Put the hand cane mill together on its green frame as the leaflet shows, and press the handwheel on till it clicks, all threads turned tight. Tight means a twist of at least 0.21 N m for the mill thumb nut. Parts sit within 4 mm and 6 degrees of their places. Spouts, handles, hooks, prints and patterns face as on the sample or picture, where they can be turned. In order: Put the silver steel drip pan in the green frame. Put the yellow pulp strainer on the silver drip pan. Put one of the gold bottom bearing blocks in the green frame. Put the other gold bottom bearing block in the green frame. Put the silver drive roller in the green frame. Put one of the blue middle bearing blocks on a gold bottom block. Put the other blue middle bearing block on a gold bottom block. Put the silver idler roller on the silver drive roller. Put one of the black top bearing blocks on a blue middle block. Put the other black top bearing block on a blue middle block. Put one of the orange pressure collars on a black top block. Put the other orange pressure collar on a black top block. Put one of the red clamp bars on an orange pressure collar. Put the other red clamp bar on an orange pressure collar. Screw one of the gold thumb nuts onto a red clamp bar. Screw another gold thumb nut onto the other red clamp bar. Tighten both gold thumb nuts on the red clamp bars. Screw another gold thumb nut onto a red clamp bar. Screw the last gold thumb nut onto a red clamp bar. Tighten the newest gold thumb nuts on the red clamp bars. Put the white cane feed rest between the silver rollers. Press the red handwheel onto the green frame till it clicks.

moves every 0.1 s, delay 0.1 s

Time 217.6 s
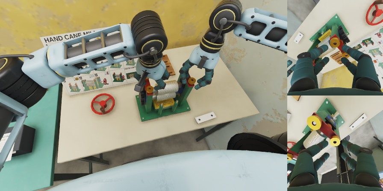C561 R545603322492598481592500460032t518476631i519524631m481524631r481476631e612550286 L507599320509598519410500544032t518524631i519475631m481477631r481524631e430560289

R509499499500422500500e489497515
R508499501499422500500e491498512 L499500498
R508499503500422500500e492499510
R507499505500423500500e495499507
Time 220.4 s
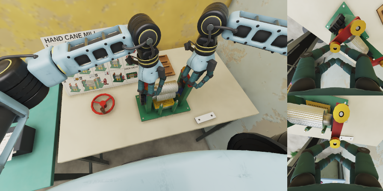C561 R548606321506598480596500529020t518482630i519518631m481506627r481494627e609550291 L509606313515598486566500575020t518518630i519482631m481495626r481507626e430561289

R490499501500578500500 L490499495500578499500
R490499503500578500500 L490499497500578499500
R492499505500579500500 L490499500500578500500e519484503
R493499507500579500500 L490499502500578500500e515482502
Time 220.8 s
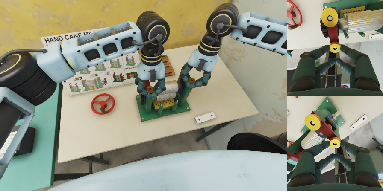C561 R545606322488598483583500444020t518482630i519518631m481506627r481494627e612550287 L505606312499598479600500496020t518518630i519482631m481495626r481507626e436558291

R495499508500579500500 L491499504500578500500e513476502
R497500509501579500500 L492499506500578500500e509476501
R499499509501579500500t500513495i500479491m500492496r500508496 L494499507500578500500
R501499509501579500500 L496499508500578500500
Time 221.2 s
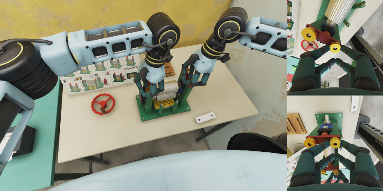C561 R543606325480598498508500400020t518482630i519518631m481506627r481494627e615550282 L502606314483598488560500420020t518518630i519482631m481495626r481507626e440552291

R504499508500578500500 L498499509500578500500
R505499507500578500500 L500500509500578500500
R507499505500579500500 L502499508500578500500
R508499504501577500500e495499510 L504500507500576500500
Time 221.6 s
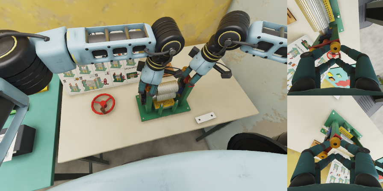C561 R544606329486598514428500431020t518482630i519518631m481506627r481494627e617550279 L502606317480598505477500403020t518518630i519482631m481495626r481507626e440547291

R507499502501566500500e495499511 L505499505500566500500
R506499500501552500500e494498511 L504499503500552500500
R504499499501533500500 L503499501500532500500
L501499500500516500500
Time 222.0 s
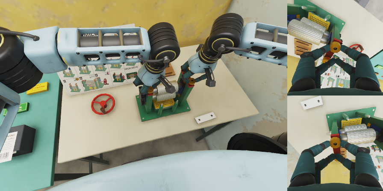C561 R547606330499598521400500496020t518482630i519518631m481506627r481494627e615550282 L503606320488598517418500442020t518518630i519482631m481495626r481507626e437546291

hold
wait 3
Rt500507498i499489496m500496498r500504498 Lt500493498i500512496m500504498r500495498
R499498499t500501500i500501500m500499500r500499500 L500498499t500501500i500501500m500499500r500499500
Rt500498500i500502500m500502500r500498500 Lt500502500i500498500m500498500r500502500
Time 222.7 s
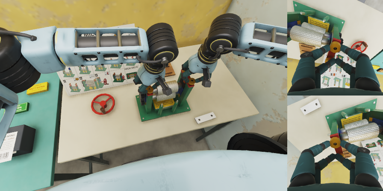C561 R547606330501598521400500505020t518482630i519518631m481506627r481494627e614550283 L504606320489598518414500450020t518518630i519482631m481495626r481507626e435545291

R499497499500498500500t500496500i500504500m500504500r500496500 L499497498500498500500t500504500i500496500m500496500r500504500
R497494498500488500500t500494500i500505500m500511502r500490502 L498495497500488500500t500503500i500495500m500496500r500505500
R496492498500474500500i500504500m500513503r500488503 L497493496500475500500i500497500
R494493496500455500500t501498500i500501500m500512503r500489503 L496494494500456500500m500490503r500508502
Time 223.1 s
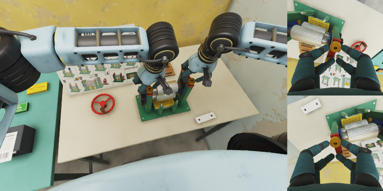C561 R547605330500598521400500501029t518478631i519523631m481510627r481489627e614550283 L503605320489598518416500446028t518523631i519478631m481491626r481510627e436545291

R492496496500439500500m500508502r500492502 L495496492500440500500i500499500m500489503r500509503
R492498494500429500500m500505501r500495501 L495498491500429500500m500489503r500509503
R492499493500424500500m500503501r500496501 L496499490500425500500m500492502r500507502
R494499491500422500500 L498499490501424500500
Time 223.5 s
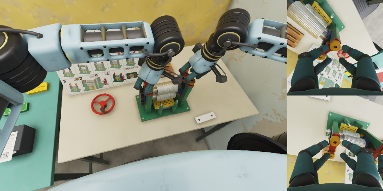C561 R545604329489598517417500445032t519476631i519524631m481522630r481478630e616550280 L502604318481598508460500409031t518524631i519476631m481481629r481519629e439545291

R495499490500422500500 L500499490501424501500m500497501r500503501
R497499489500422501500 L502499490500424501500
R499499489500422501500e494499512 L504500490500424500500
R501499490500422501500e492498515 L506500492500424500500
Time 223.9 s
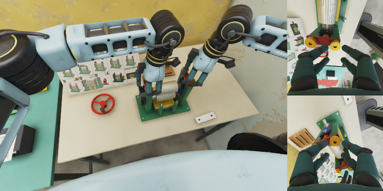C561 R543604326480598502489499401032t519476631i519524631m481524631r481476631e616550280 L502603314481598491544500410031t518524631i519476631m481477631r481523631e441547291

R503499491501422500500e491498518 L507499494500424500500
R505500491501422500500e489499518 L508499495500423500500
R506499493500422500500 L508499497500423500500
R507499495500422500500 L508499499500423500500
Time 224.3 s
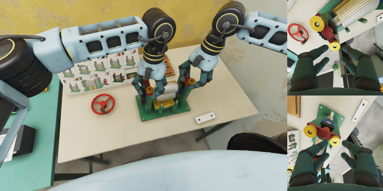C561 R544604322486598485570500429032t519476631i519524631m481524631r481476631e613550285 L505604312495598480597500475031t518524631i519476631m481476631r481524631e438550291

R508499496500422500500 L508500501500424500500
R509499498500422500500 L507500503500424500500
R509499500500422500500 L506499505500424500500
R508499503500422500500e492498511 L504499506500423500500
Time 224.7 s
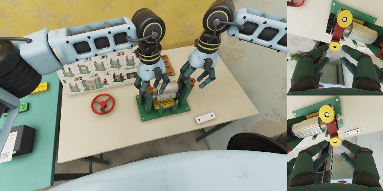C561 R547603321502598480600500510032t519476631i519524631m481524631r481476631e610550290 L508604313512598484582500558031t518524631i519476631m481476631r481524631e431550290

R507499505500423500500e494497507 L503499507500423500500
R505499506500423500500e496496505 L501499508500423500500
R504500507500423499500 L499500508500423499500e495494499
R502500508500422499500 L497500508500424499500
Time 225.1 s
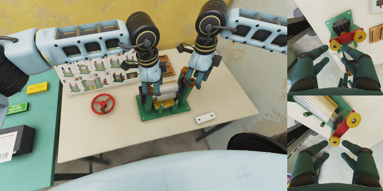C561 R550603323517598488556500583032t519476631i519524631m481524631r481476631e608549292 L510603316520598499508500600031t518524631i519476631m481476631r481524631e427548290

R500502508500424499500 L495502507500426499500
R498504506500434500500 L495504505500435500500
R498505505500448500500t500504500i500495500m500495500r500505500 L496505503500449500500t500495500i500505500m500504500r500495500
R498505502500468500500 L497505501500468500500
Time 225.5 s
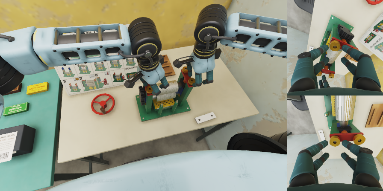C561 R551604326520598505475500597032t519476631i519524631m481524631r481476631e609549291 L509604319515598514432500573031t518524631i519476631m481476631r481524631e427546290

R499503501500484500500t500504500i500495500m500495500 Li500505500m500504500
Rt500504500i500495500m500496500r500504500 L498502499t500501500i500504500m500504500r500496500
Rt499500500i500499500m500499500r500501500 Lt500497499i500505499m500503499r500496499
Rt500505498i500491497m500492497r500508497 Lt500491497i500513495m500511496r500488496
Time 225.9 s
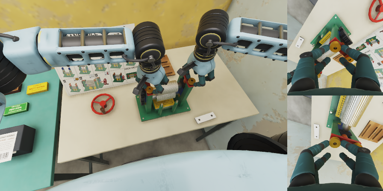C561 R551606328518598511448500586024t519480631i519520631m481518631r481481631e610550289 L508605320510598517414500552025t518521631i519480631m481481631r481519631e428545290

R499500498500502500500t500510496i500482493m500484493r500516494 L499500499501502500500t500485494i500521491m500518492r500482492
R500500497500512500500t500514495i500477490m500479491r500520491 L500500498501512500500t500484494i500522490m500518492r500482492
R500499495500526500500m500485493r500515493 L501500496500526500500t500484495i500523491m500512495
R500499493500545500500t500514495i500477490 L503499494500545500500i500523490
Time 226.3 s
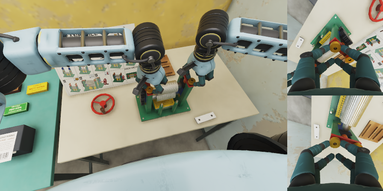C561 R551606327518598510451500587021t518481630i519518631m481506626r481493627e610550289 L508606320511598518416500554022t518519630i519481631m481493626r481506626e428546290

R500499491500561499500m500491496 L504499492500561500500
R499499490500572499500e494500508 L503499491500571499500
R497499489500576499500e497499505 L502500489500575499500
R495499490500577500500e498499502 L500500489500577499500
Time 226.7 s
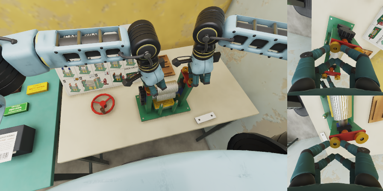C561 R551606325520598498509500600020t518482630i519518631m481505626r481494626e608551292 L509606318518598508461500592021t519519630i519481631m481494626r481505626e426548290

R493499491500577500500e501500499 L498500489500578499500
R492499492500578500500 L496499490500578500500
R491499494500578499500 L494499491500578500500
R490499497500578499500 L492500492500577500500
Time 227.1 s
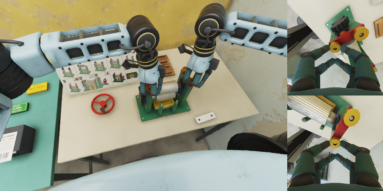C561 R550606322513598484576500566020t518482630i519518631m481505626r481494626e608550292 L509606315519598493536500593021t519518630i519481631m481494626r481505626e428551290

R490499499500577500500 L491500493500578499500
R490499501500577500500 L490500495499578499500
R490499502500577500500 L490499498499578500500
R491500505500578500500 L490499500500577500500
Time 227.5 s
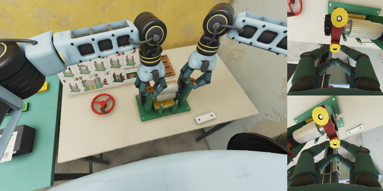C561 R546606321494598480596500473020t518482630i519518631m481505626r481494626e611551288 L506606312504598480598500521021t519518630i519481631m481494626r481505626e434551291

R493499506500578500500 L490500502500577500500
R495499507500578500500 L491500504500577500500
R497499508500578500500 L492499506500578500500
R499500509500578500500 L494499507500578500500
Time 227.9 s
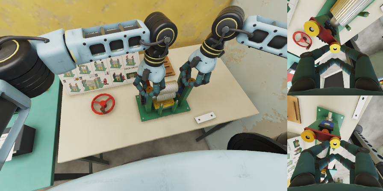C561 R543606324481598492540500408020t518482630i519518631m481505626r481494626e615551283 L503606313487598484579500439021t519518630i519481631m481494626r481505626e440550291

R501499508500577500500 L496500508500578500500
R503499508500577500500e503497496 L498500508500577500500
R505499507500577500500e500497501 L500500508500577500500
R507500505500578500500e499497506 L502500508500577500500
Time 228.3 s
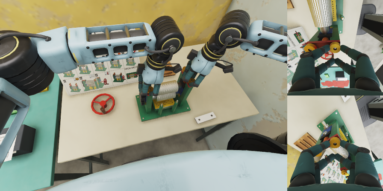C561 R543606327482598509455500411020t518482630i519518631m481505626r481494626e616551279 L502606316479598500502500400021t519518631i519482631m481494626r481505626e441547291

R507499504501576500500 L504499507500575500500
R507499502501566500500 L505499506500565500500
R506499500501552500500 L505499504500552501500
R504499499500532500500 L503499502500532500500
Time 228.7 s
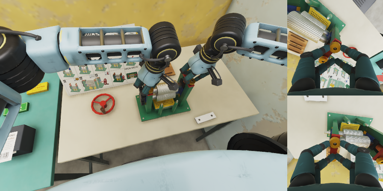C561 R546606329495598520403500475020t518482630i519518631m481505626r481494626e616550281 L503606319486598515427500432021t519518631i519482631m481494626r481505626e437545291

R502499499500516500500i499477490 L501500500500516500500
Ri499477490
Ri499477490
Ri499477490 L500499499500500500500
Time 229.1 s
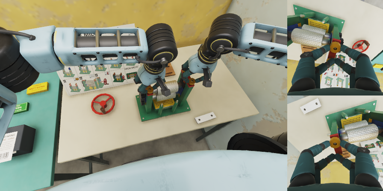C561 R547606330500598521400500502020t518482630i519518631m481505626r481494626e615550283 L504606320491598519411500455021t519519631i519482631m481494626r481505626e435545291

Ri499477490
Ri498477490
Rt500507498i499488496m500495498r500505498 Lt500493498i500512496m500504498r500496498
Rt500501500i500501500m500499500r500499500 Lt500499500i500499500m500501500r500501500
R499498498t500498500i500502500m500502500r500498500 L500498499t500502500i500498500m500498500r500502500
R499497498t500496500i500504500m500504500r500496500 Lt500504500i500496500m500496500r500504500
R498496498500494500500t500496500m500504500r500497500 L498496498500493500500t500504500i500496500m500495500r500504500
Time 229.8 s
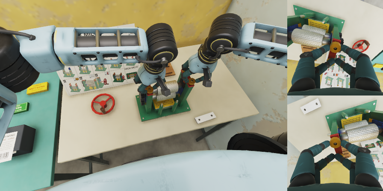C561 R547606330500598521400500503024t518481630i519521631m481506627r481492627e615550283 L504606320491598519411500455024t519521631i519480631m481493627r481507627e435545291

R497494498500483500500 L497493497500481500500i500498500
R495493498500466500500t500499500m500510502r500491502 L495493495500464500500t500500499i500499500m500493502r500507502
R493494496500448500500i500501500m500512503r500490503 L495494494500446500500t500499500i500499500m500491503r500509503
R492497495500435500500t500499501m500511503r500490503 L495497492500432500500t500499500m500490503r500510503
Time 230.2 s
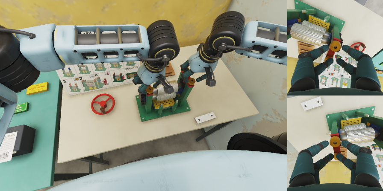C561 R546604329497598520401500486030t518477630i519523631m481511627r481488627e615550282 L503604319487598516420500440031t519524631i519477631m481488627r481512627e436544291

R492499494500428500500m500508502r500493502 L496498490500425500500t500501500m500492503r500508503
R493499493501426500500 L497499489501423501500t500501500r500506502
R494499491501425500500m500503501r500497501 L498500489501422501500m500497501
R496499490500425500500 L501500489500422501500
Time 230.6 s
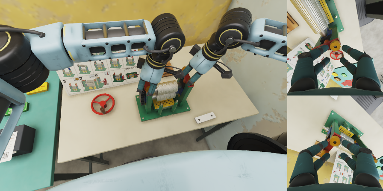C561 R544604328484598512438500422031t518476631i519524631m481522630r481478630e616550279 L502603317480598502487500401031t519524631i519476631m481478630r481522630e440545291

R498499490500424500500e495498509 L503500490500421500500e503506499
R500499490500424501500 L505499491500421500500e494511500
R502499490500424501500 L506500493500421500500r500501500e492510501
R503499490500425501500 L507500494500422500500
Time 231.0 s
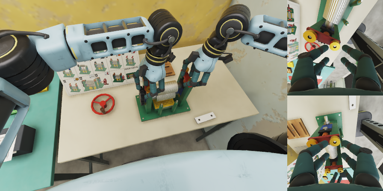C561 R543604325480598496519500402031t518476631i519524631m481524631r481476631e615550281 L503604313485598486569500428032t519524631i519476631m481477631r481523631e440548291

R505499492500425500500 L508499496500422501500m500499500
R506499493500425500500e489499518 L508499498500422501500
R508499495500424500500e489498517 L508499501500421500500
R508499497500424500500 L508499502500421500500
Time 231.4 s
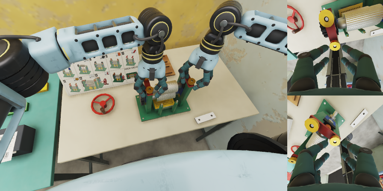C561 R545604322490598482586500449031t518476631i519524631m481524631r481476631e612551286 L506604312501598479600500508032t519524631i519476631m481476631r481524631e436550291

R508499499500425500500 L507499504500421500500
R508499501500425500500 L505499506500422500500
R508499502500425500500 L504500507500422500500
R507500504500425500500 L502500508500422500500
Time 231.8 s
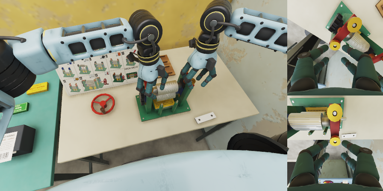C561 R548604321507598480595500532031t518476631i519524631m481524631r481476631e609550291 L509604314517598489556500583032t519524631i519476631m481476631r481524631e429549290

R505501505500425500500e496498505 L500501508500421500500
R504503506500431500500 L498502507501428499500
R502505505500442500500 L497505505501440499500
R501505503500459500500t500505500i500495500m500495500r500505500 L497505503500457499500t500495500i500505500m500504500r500495500
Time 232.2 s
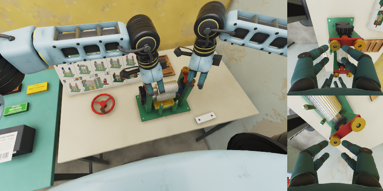C561 R551604324519598492539500592031t518476631i519524631m481524631r481476631e608550292 L510604317519598506472500596032t519524631i519476631m481476631r481524631e427546290

R500504502 L498505501
R499503500500490500500t500506500i500495500m500495500 L498503500500489500500i500505500m500504500
R499501499t500501500i500499500m500499500r500501500 Lt500501500i500501500m500504500r500495500
Rt500506498i500491497m500492498r500508498 Li500499500m500504500
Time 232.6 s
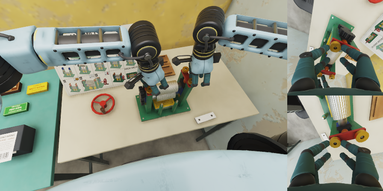C561 R551606325520598499504500600024t518480631i519520631m481520631r481481631e608550292 L509606319517598513439500579025t519521631i519479631m481479631r481520631e427545290

Rt500511495i500482493m500484494r500516494 Lt500494498i500509497m500507498r500493498
R499499498500507500500t500514494i500477490m500480491r500521491 L500500498500507500500t500487496i500518493m500514494r500486494
R499499497500518500500r500515493 L501499497500518500500t500484494i500524490m500519491r500481491
R498499495500534500500t500515495i500476490m500490496r500510496 L501499495500535500500t500485495
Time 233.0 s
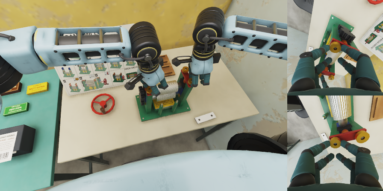C561 R551606325520598499503500600021t518482630i519519631m481510628r481490628e608551292 L509606319516598513438500579024t519520631i519480631m481484630r481515630e427545290

R497499493500551499500m500491496 L501499492500553500500t500485495i500524490m500509496r500491496
R495499492500564499500 L501499491500567500500m500508497
R494499492500571499500e502498499 L499499490500573499500
R492499493501573500500 L498499490500576499500
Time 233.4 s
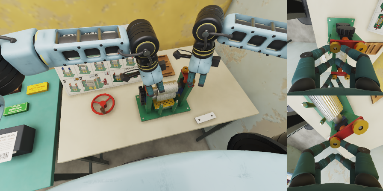C561 R550606323518598489551500586020t518482631i519518631m481506627r481494627e608551292 L510606317520598503486500599021t519519630i519481631m481494626r481505626e426547290

R491499494501574500500t500514495i500479492m500493497r500507497 L496499490500577499500
R491499496500574500500t500513495m500494497r500506497 L494499491500577500500
R490499498500574500500i500480492r500505497 L493499492500577500500
R491499500500574500500t501512496i500481493m500495498 L491499494500577500500
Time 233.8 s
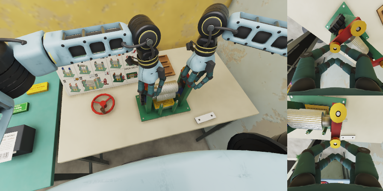C561 R548606321504598480598500520020t518482631i519519631m481506627r481494627e609551290 L509606313515598486566500575021t519518630i519481631m481494626r481506626e430550290

R491499501500574500500m500496498r500504498 L491499496500577499500
R492499503500574500500t501511496 L490499498500577499500
R493499505500574500500i500482493 L490499500500577500500
R495499506500574500500 L491499502500577500500
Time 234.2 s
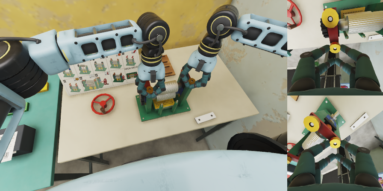C561 R544606322488598484580500440020t519482631i519519631m481506627r481494627e613551286 L506606312500598479600500498021t519518630i519482631m481494626r481506626e436551291

R496499507500575500500 L492499504500577500500
R498499507500575500500 L493499505500577500500
R500499508500574500500 L494499506500577500500
R501499507500568500500 L496498507500570500500
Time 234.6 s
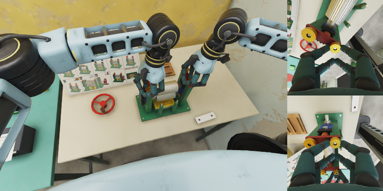C561 R543606325480598498508500400020t519482631i519519631m481506627r481494627e616551281 L503606314484598487563500422021t519519630i519482631m481494626r481506626e441549291

R502499505500556500500 L497498506500558500500
R502499503500540500500 L499499504500541500500
R501499501500523500500t500512496i500481493m500495498r500505498 L499499502500523500500
R500499499
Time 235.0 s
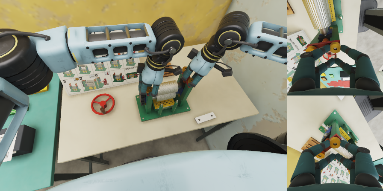C561 R543606327482598510448500414020t519482631i519519631m481506627r481494627e616551279 L501606316479598499503500400021t519519630i519482631m481494626r481506626e441547291

hold
L499499499500501500500
hold
Ri500482493m500496498r500504498
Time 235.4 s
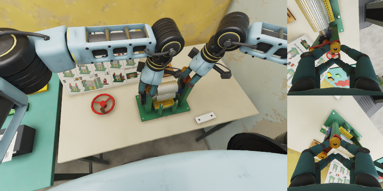C561 R544606328484598513437500422021t518482631i519519631m481506627r481494627e616551279 L501606317479598502489500401020t519519630i519482631m481494626r481506626e440546291

Rt500515495i500478491m500492496r500508496 Lt499482493i501527487m500513493r500487493
Rt500525488i500464479m500478486r500522486 Lt499472486i501540474m500525482r500474482
Rt501533481i500454466m500468474r500532474 Lt499468482i501545467m500531476r500469475
Rt501533480 Lt500466481i501546465m500531475r500469474
R499499498500502500500i500454465m500469474r500531474 L499499499500502500500r500469474
R500499499500512500500t500533481 L500498500500513500500m500531475
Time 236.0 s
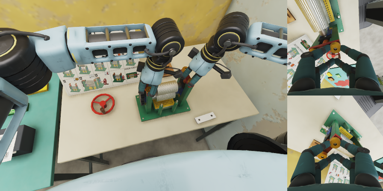C561 R543606328484598513437500422019t518483630i519518631m481505626r481495626e616551279 L501606317479598502489500401019t519518630i519483630m481495626r481504626e440546291

R501499500500524500500m500468474e500497502 L500498502500525499500
R502499501501532500500i500453464 L501498503500535499500
R503498501501536500500 L501499503500539499500
R503499500500535500500 L502499503500538500500
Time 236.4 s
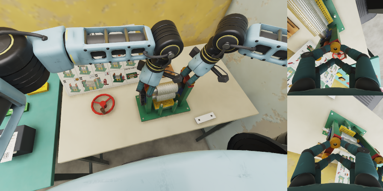C561 R544607328487598516424500436019t517483630i519518631m481505626r481495626e616551279 L502607317480598506467500405019t519518630i519483630m481495626r481504626e439546291

R502499500500532500500 L502499502500534500500
R501499500500522500500 L501499501500523500500
hold
hold
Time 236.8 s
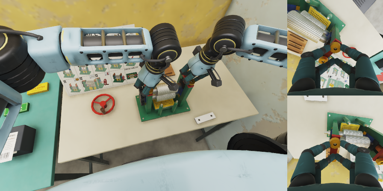C561 R545607329492598519406500465019t516482630i519518631m481505626r481495626e616551280 L502607319484598514434500425018t520518630i519483630m481495626r481504626e438545291

hold
hold
L500499499500507500500
L500499500500512500500t498467481i501546465
Rt503533481i499453465m500469474 L500499500500517500500i501546465
